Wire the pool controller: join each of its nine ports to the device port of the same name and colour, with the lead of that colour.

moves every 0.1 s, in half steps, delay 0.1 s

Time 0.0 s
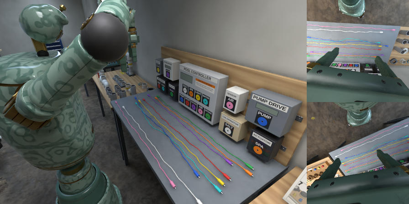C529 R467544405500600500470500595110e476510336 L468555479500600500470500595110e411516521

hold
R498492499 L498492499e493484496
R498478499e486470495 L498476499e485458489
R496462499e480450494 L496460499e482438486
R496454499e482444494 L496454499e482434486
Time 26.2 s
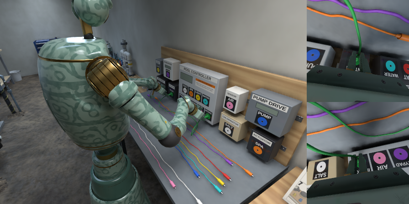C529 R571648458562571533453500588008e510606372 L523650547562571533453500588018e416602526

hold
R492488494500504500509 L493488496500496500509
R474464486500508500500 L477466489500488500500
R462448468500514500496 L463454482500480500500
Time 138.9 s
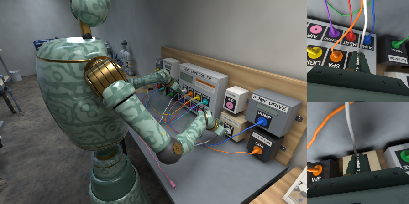C529 R590650424562571532453500588010e509604352 L544624509562571534453499588010e443604509

hold
hold
R521496511503500497490 L521500509499500496491
hold
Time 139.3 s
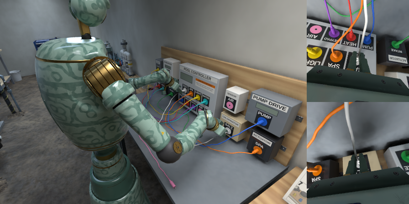C529 R590650424562572532454501589010e510604352 L544624509561572533453499588010e443604509

R522496513 L523498511
hold
R519496512 L521500509
R510498506 L511500504
R498500500 L500500498
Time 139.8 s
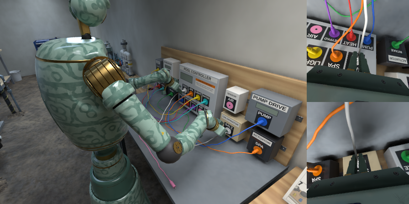C529 R590650424562572532454500589007e510604352 L544624509561572533453500588008e443604509

R498500499 L497500497
hold
R498498500
hold
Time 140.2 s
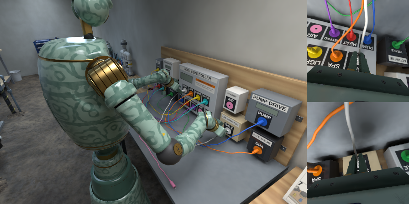C529 R590651424563571533453500589007e509604351 L544624509562571533453500588008e442605509

R498498500500498500510 L498500499500502500510
R498498499500498500508 L498500499500502500507
hold
hold
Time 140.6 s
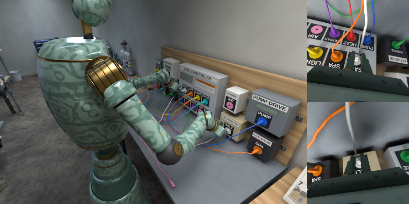C529 R589650424562571533453500588015e509604350 L543624508563571533453500588015e441605509

R498496499500502500509 L498494499500498500509
R484478492500506500500 L484472492500496500500
R470460485500510500500e486502475 L465450484500492500496
R457452473500516500500 L444448489502482500500
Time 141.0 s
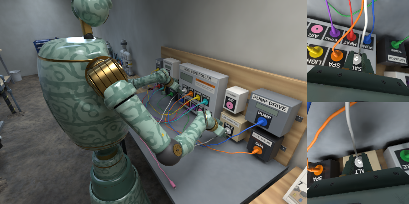C529 R588649423563571532454500589024e508605349 L542622508562571534452500588024e441606508

R447460467500522500497 L430456500502472500500e482524465
R442474462500528500500 L418470511500466500500e474530459
R442486462500532500500 L411478515500464500500e468532450
R441494459498534500500 L406486518502462501500e466532444
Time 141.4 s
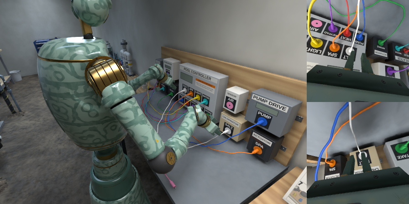C529 R578641417567571523468499595021e501607344 L528613507556571544438501578020e437611501

R441494459498534499500 L404488519502460501500e464528443
R438496457500534498500 L399494526502460501500
R438496457500534500500 L396498531502460501500
R438496457498534500500 L393506534500462502500
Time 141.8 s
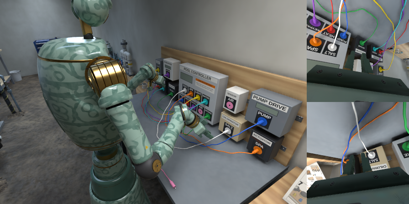C529 R565640408571571507491500600021e488613344 L508611512542571557419500559020e429617490

R441496459498534500500 L393510536500466500500e436516474
R440498457498536500500 L392516540502468500500e429514488
R442498454498536500500e436514517 L393518542502468501500e424510491
R443498452500534500500 L394522539500470502500e424504491
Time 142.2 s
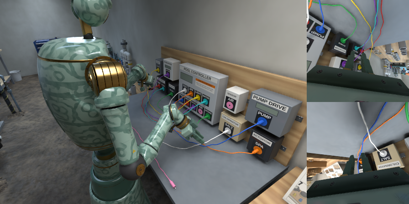C529 R553639399570571489515500599021e474618348 L487613519527571565407501537020e416621484

R445496451500534500500 L394522539500470502500e421500494
R447498449498534500500 L396522545500470502500
R448498446498534500500 L399524551500468502500
R450500446498534500500 L404528554502468500500e429488502
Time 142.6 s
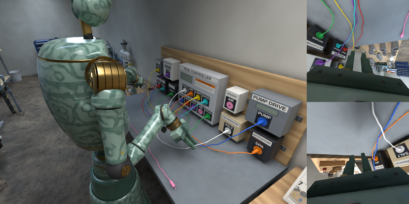C529 R541638389565571473539499592021e461619350 L465618528512571569401500517020e399621483

R452502446498534500500 L406530553502468500500e432486506
R452504446498534500500 L405536551500468502500e435482503
R453508447498534500500 L406542547500466502500e438480498
R455514449500534500500 L409550540500468500500e439478496
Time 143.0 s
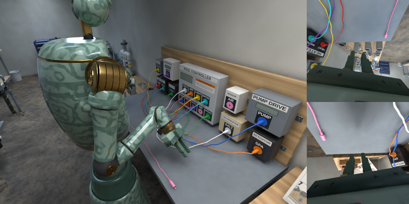C529 R531639377556571458560500580021e449619353 L445625539496571570400500494020e384618484

R456520451500532500500 L412556535500468500500e443478495
R456524453498532500500 L412560529502468501500
R456528455498532500500 L415562524502470501500
R455534457500534500500e467490510 L419568523500472500500
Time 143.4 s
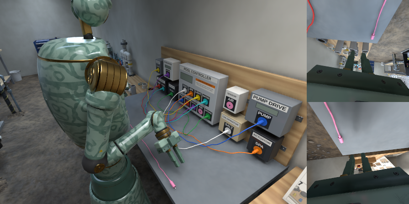C529 R522643367545571446577500564021e439617355 L426637547479571568404500471020e372613483

R458534463500532500500 L427566523500472500500
R474522475498520500500 L454540515500482500500
L482516504
R500500500500500500500
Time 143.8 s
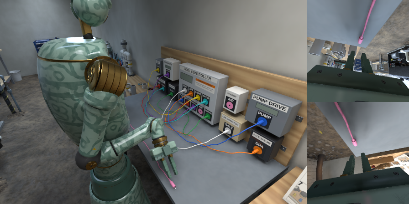C529 R514649359533571437589500547021e434615357 L412649552467571563411500454020e367610481

L502498500500500500500
R500500500 L502498500
hold
R500510500 L502508500e497498507
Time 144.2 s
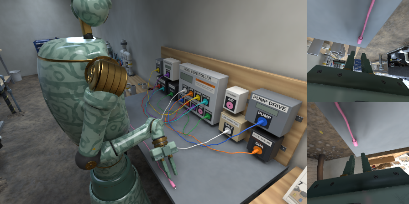C529 R514649359533571437589500546021e433615357 L412649552467571563411500454020e367610481

R500526500 L502526500e498498511
R500536498500498500500 L502538501e500500510
R500536498 L502536501e502500508
R498532499 L500530500e502500508
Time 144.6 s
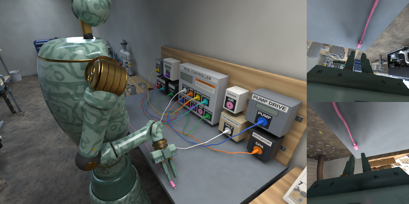C529 R514654359533571437588500547021e434615356 L412654552467571563411500454020e367610483

R498528500 L500526498e499500506
R500524500 L500524500e501500506
R500522500 L500522500e501500506
R500518500 L500518500
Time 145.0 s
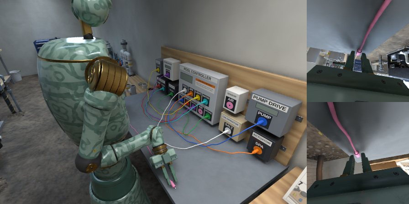C529 R514660359533571438588500547021e435615354 L413660552467571563411500454020e367610484

hold
hold
R500506500500498502479 L500508498498500500480
hold
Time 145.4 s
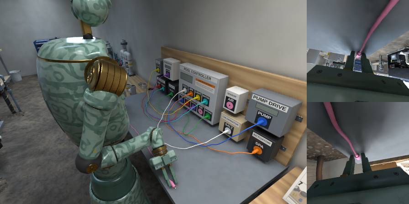C529 R514662359534570438588500547020e435615354 L413661552467570563411501454020e367610484

R498506499500500502500
hold
R496496501500498502500 L499494494496502501500
R494478508500490502500 L505470486498508500500
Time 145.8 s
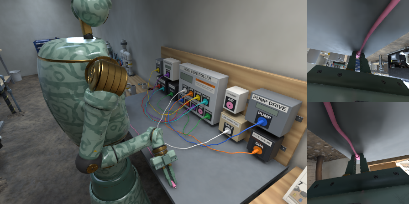C529 R514662359534571438588500548012e435615353 L413661552468570564411501454013e367610484

R493458512500484500500 L516444480500514498500
R495452515500482500500 L527432473501516498500e485490489
R505450519500480500500 L544434467501520498500e496496493
R516450525500478500500 L567440462501524496500e513508493
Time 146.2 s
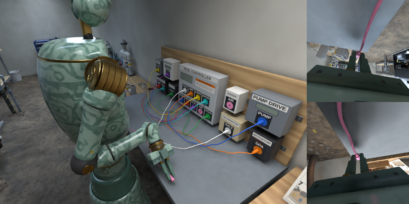C529 R513655362540571442583500556012e433613351 L416652548474571566408502461013e365609482

R525452529500474500500 L582444456501526496500e527518494
R536458532500474500500 L586444455501526496500e538522495
R543460533500474500500 L586446455499526496500e546524495
R545462535500474500500 L586448455499526496500e552526496
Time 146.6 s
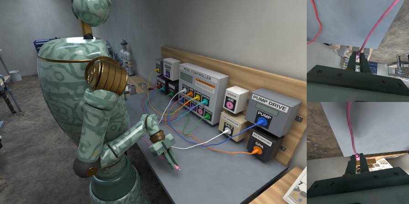C529 R519644368550571451570500572012e436614348 L434638538490571570402505481013e369612481

R543464535500472500500 L588448455501526496500e559526496
R543464533500472500500 L589450452501526496500e565524495
R543462533502472500500 L592456456501526496500e573524497
R543462535502474500500e550510496 L598464460499526494500e580522500
